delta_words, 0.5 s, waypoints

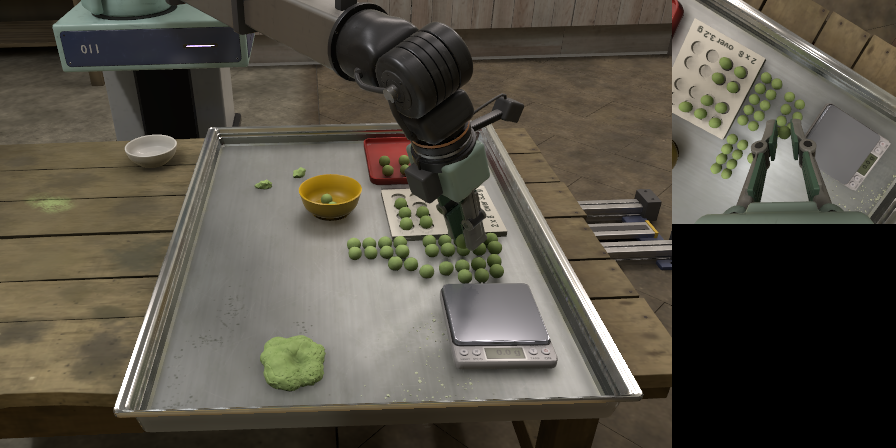R 148 425 660, 29 93 20, 57 0 -82, 17. Camera 494, -1 53 85, 100 2 0

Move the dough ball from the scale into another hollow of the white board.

R left 29 down 3 away 128 ccw 9 close 2
